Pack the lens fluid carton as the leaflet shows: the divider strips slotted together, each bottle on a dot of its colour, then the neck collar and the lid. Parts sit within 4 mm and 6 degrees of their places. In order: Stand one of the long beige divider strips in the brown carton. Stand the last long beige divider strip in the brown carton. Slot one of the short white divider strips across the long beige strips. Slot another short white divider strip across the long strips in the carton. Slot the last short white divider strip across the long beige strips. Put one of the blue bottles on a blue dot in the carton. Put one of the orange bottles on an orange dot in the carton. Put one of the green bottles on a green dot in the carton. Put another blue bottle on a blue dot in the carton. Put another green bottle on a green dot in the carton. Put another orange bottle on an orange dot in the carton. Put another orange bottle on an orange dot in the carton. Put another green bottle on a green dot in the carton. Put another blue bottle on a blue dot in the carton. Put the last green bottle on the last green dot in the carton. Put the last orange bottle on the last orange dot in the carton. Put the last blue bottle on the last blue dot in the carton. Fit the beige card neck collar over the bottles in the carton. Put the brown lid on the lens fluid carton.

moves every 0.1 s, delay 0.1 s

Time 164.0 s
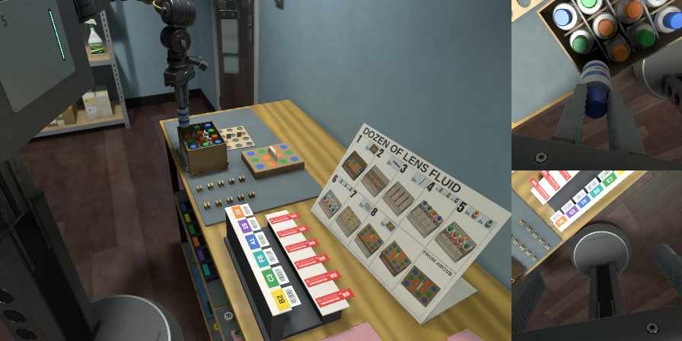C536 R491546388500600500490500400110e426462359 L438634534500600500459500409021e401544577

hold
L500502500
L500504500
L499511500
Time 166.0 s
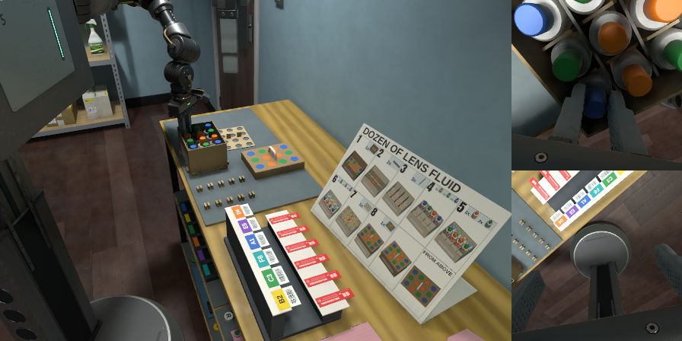C536 R491546388500600500490500400110e426462359 L437661535500600500460500409023e413550575

hold
L500492499
L500484500
L501478500500500500505
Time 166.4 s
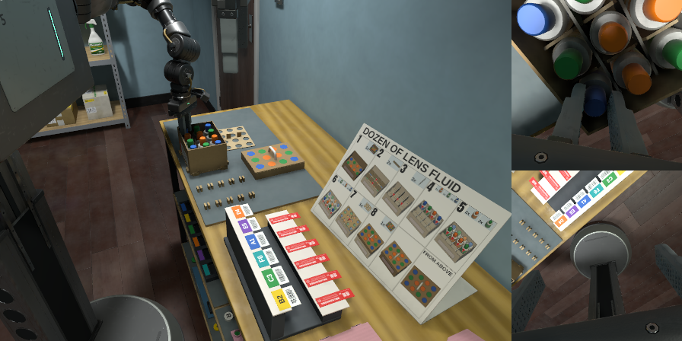C536 R491546388500600500490500400110e426462359 L437659534500600500460500409023e412550575

L504478503500498500500
L515485509500493500500
L528494517500487500497
L542500526501481501500
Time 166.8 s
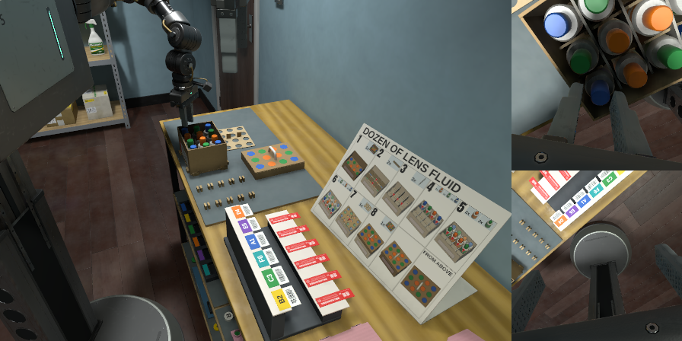C536 R490546388500600500490500400110e426462359 L441652537500600500465500406028e409547576

L552501533500476501500
L557500535500474500505
L557500536500474500500
L556503535501474500500e535502487
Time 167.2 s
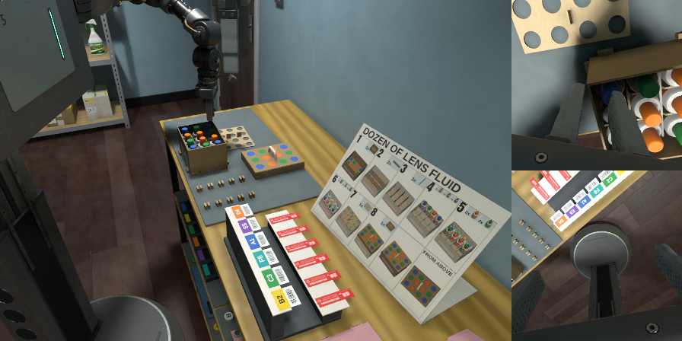C536 R491546388500600500490500400110e426462359 L461652549500600499497499400025e416547574

L553509533501475499500e539505484
L544519527501480499500
L530527519501486500500
L516525511501493500500
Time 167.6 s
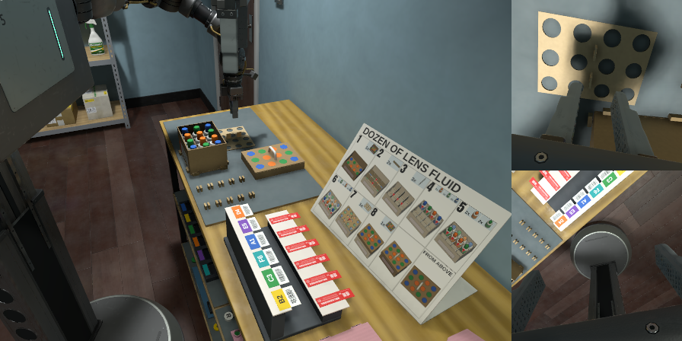C536 R491546388500600500490500400110e426462359 L481657560500600499527499404030e431550568

L506517505
L500507501
hold
L499500499
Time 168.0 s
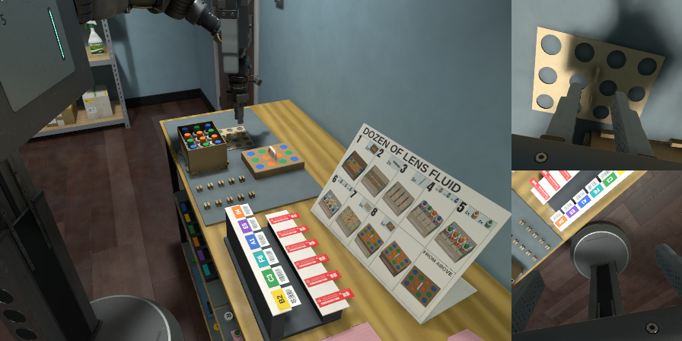C536 R491546388500600500490500400110e426462359 L484663562500600500531500405030e436554564

hold
hold
L500504500500500500486
L499510500
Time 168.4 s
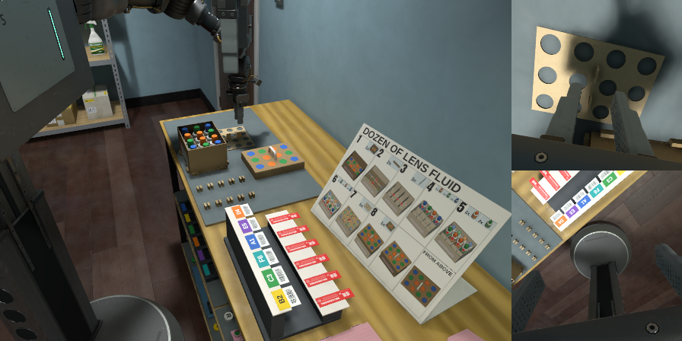C536 R491546388500600500490500400110e426462359 L484663562500600500531500405030e436554564

L499520500
L500528500
L500532500500499500500
L500529499
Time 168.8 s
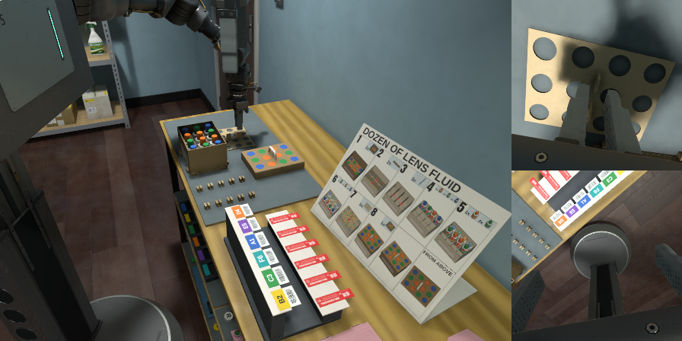C536 R491546388500600500490500400110e426462359 L483672562500600500531500405016e438559562

L500521500
L500511500
L500504500
hold
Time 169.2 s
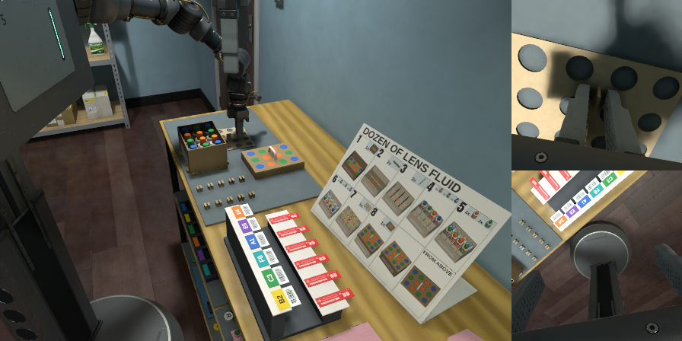C536 R491546388500600500490500400110e426462359 L484680562500600500532500405016e441565558

hold
L500500500500500500484
hold
hold
hold
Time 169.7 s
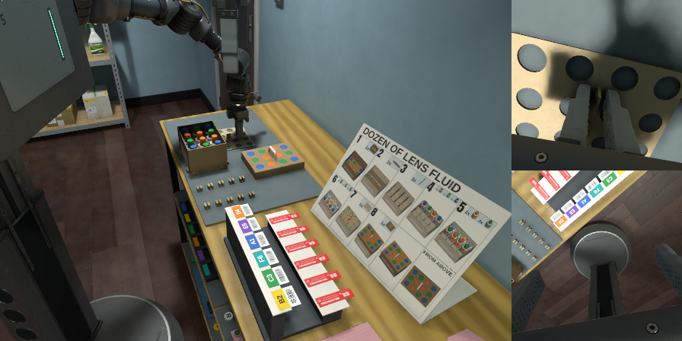C536 R491546388500600500490500400110e426462359 L483680562500600500532500405008e441565558

hold
hold
L500493500
L500484500
L500466499
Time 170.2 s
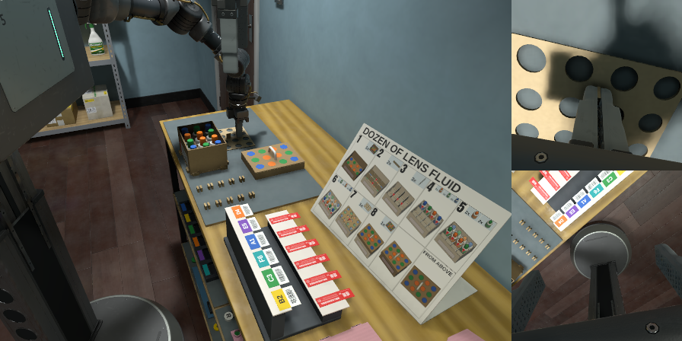C536 R491546388500600500490500400110e426462359 L483679562500600500532500405002e441564558

L499452499
L497443496
L493442491e481467516
L485452478
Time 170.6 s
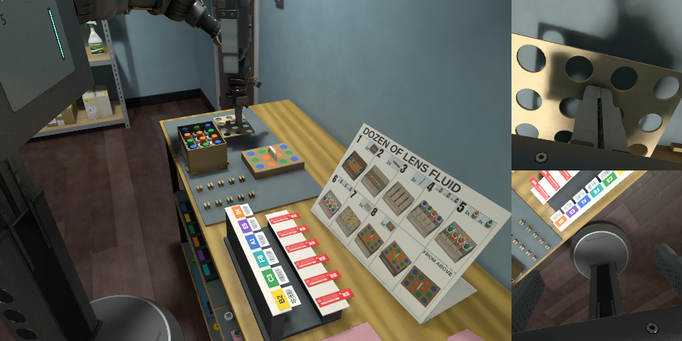C536 R491546388500600500490500400110e426462359 L483662562500600500532500405002e435554565

L476465466500499501500
L468480454500498501500
L463491448
L462498446500498500500
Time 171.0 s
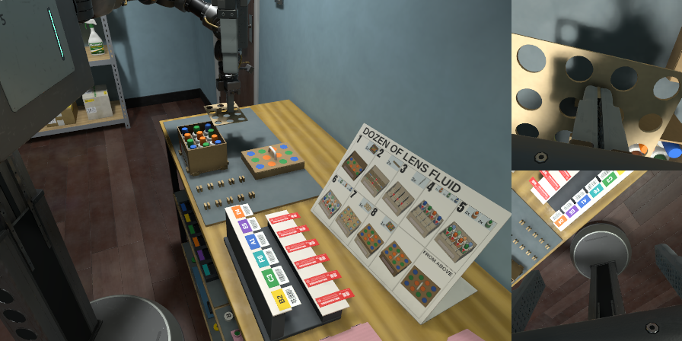C536 R491546388500600500490500400110e426462359 L475647550500600500533500406002e426547570

L463501448
L469507455
L476513466499499501500
L486515480
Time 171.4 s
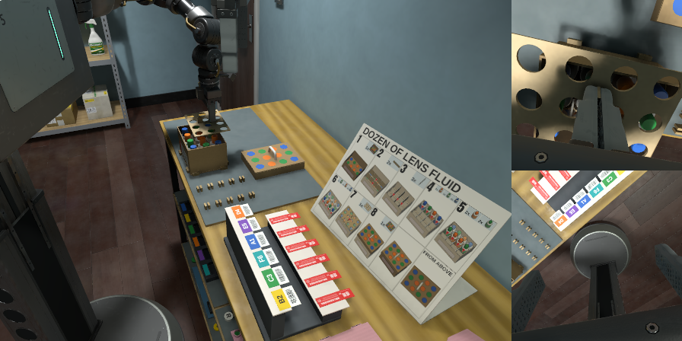C536 R491546388500600500490500400110e426462359 L460648531501600501535501406002e425548570

L494513492
L498508498
hold
hold
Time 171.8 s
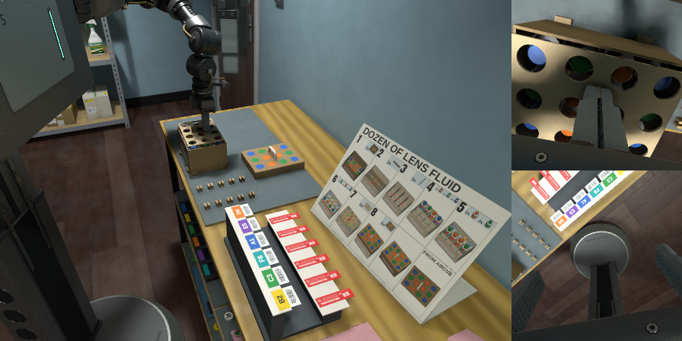C536 R491546388500600500490500400110e426462359 L457653526500600500536500407002e428551569

hold
hold
L500501500
L501504500
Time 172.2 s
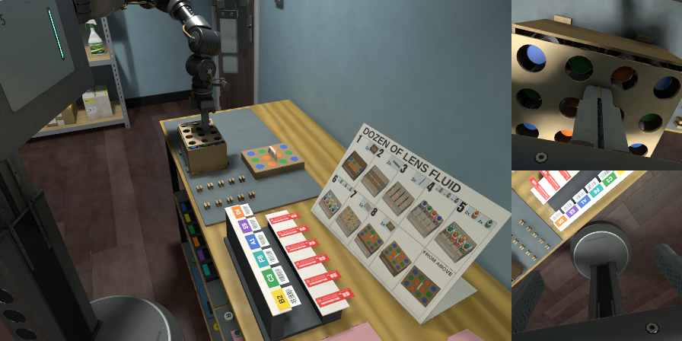C536 R491546388500600500490500400110e426462359 L457653526500600500536500407002e428551569

L501505500e504500498
L500504500e502500499
L501503500e502500499
L500504500e501500500
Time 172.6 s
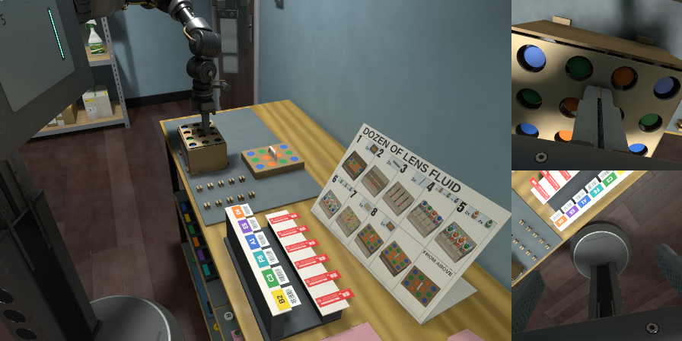C536 R491546388500600500490500400110e426462359 L457654526500600500536500407002e429551568

L500504500
L500503499
L500504499
L500504500
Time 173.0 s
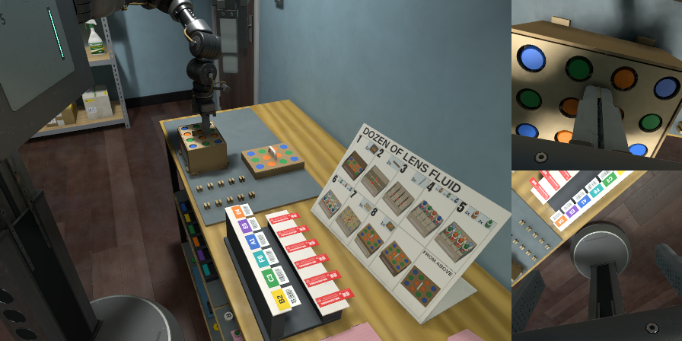C536 R491546388500600500490500400110e426462359 L457656526500600500536500407002e429551568

L499503500
hold
hold
hold
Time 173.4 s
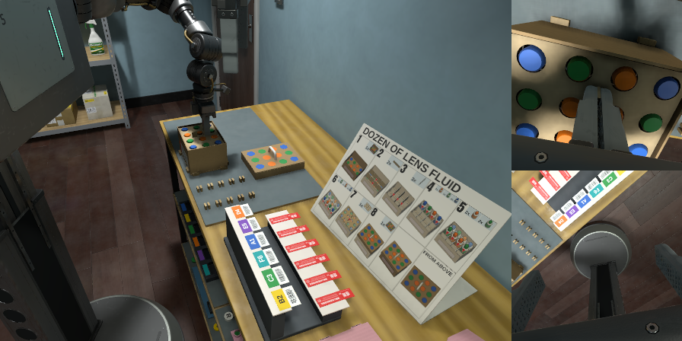C536 R491546388500600500490500400110e426462359 L457657526500600500536500407002e430552568

L500502500
L500505500
L500510500
L500512500
L500510500
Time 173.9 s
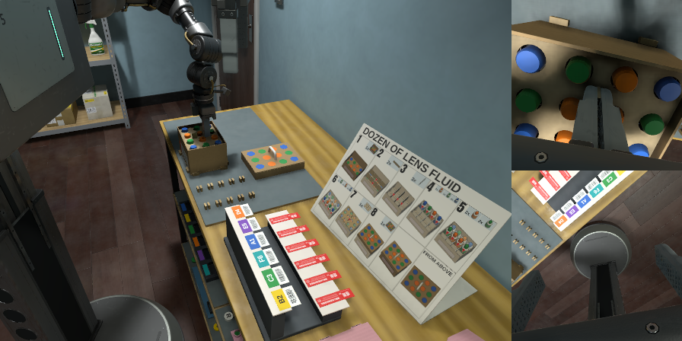C536 R491546388500600500490500400110e426462359 L457659526500600500536500407002e430553567

L500506500
hold
L500501500
hold
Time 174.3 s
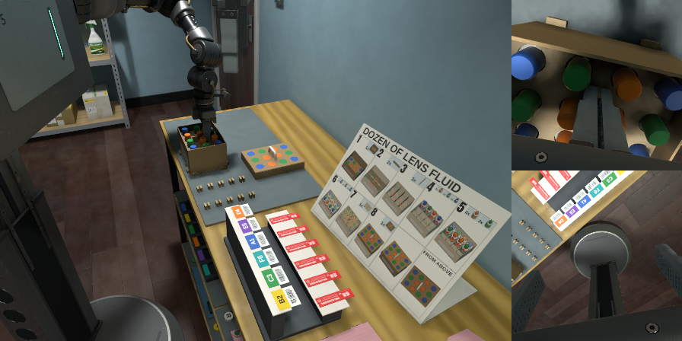C536 R491546388500600500490500400110e426462359 L457662526500600500536500407002e431554567

hold
L500501500500500500514
L500501500500500500507
hold
hold
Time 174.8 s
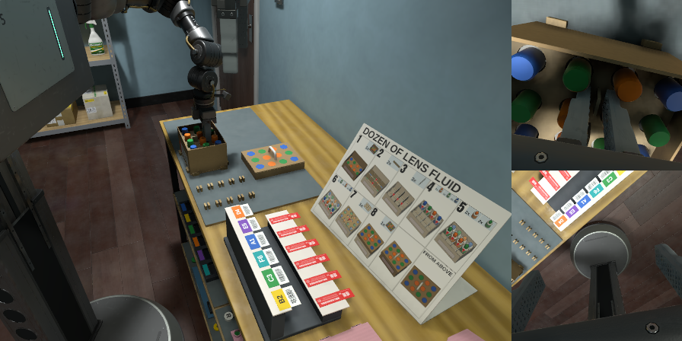C536 R491546388500600500490500400110e426462359 L457662526500600500536500407014e431554567

hold
hold
L500498499
L500492499
L500483500
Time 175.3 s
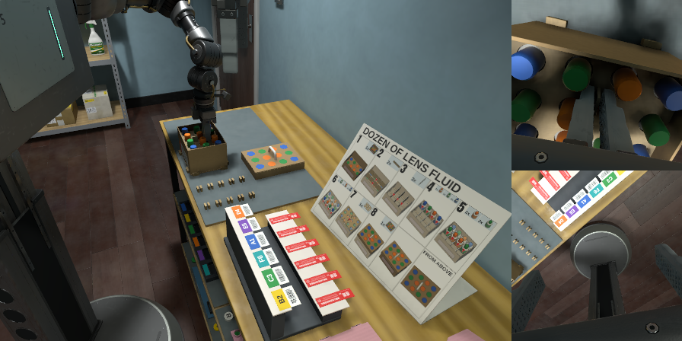C536 R491546388500600500490500400110e426462359 L457662526500600500536500407008e431554567

L500474500
L502471500500502500500
L510479498500508500500
L519490497500515500500
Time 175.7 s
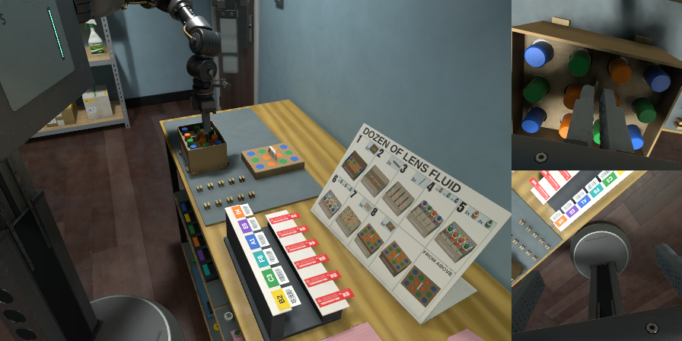C536 R491546388500600500490500400110e426462359 L457652526500600500534500406008e429551568

L532497495500524500500
L542499493500532500528e530498484
L547500492500536500500e536496479
L547500492501537500500e535496478
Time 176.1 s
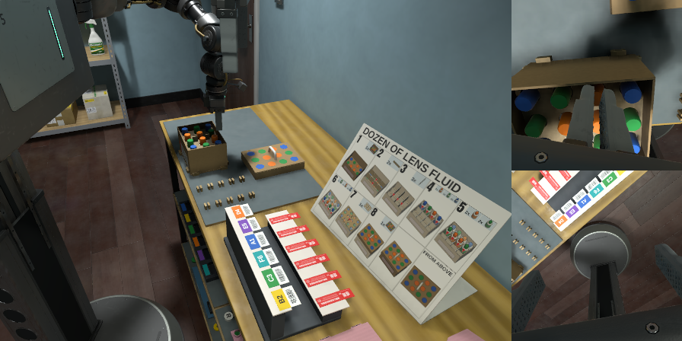C536 R491546388500600500490500400110e426462359 L470651523500600500499500400008e436550565

L548500493500537500500
L548499493500538500500
L548499493500538499500
L549500492500538499500
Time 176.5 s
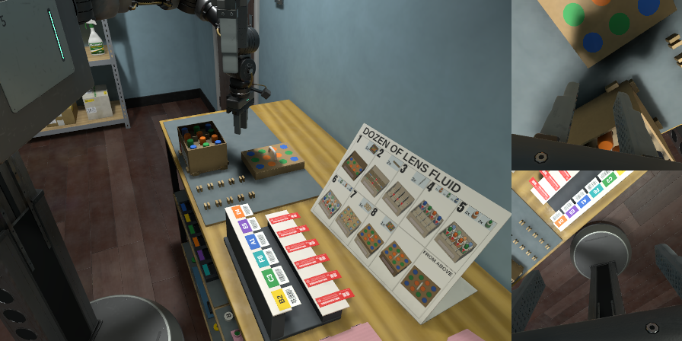C536 R491546388500600500490500400110e426462359 L489651520499600500450499413036e449549555

L548500493500537499500
L546501492500536500500
L539506493500531499500
L530512495501524499500
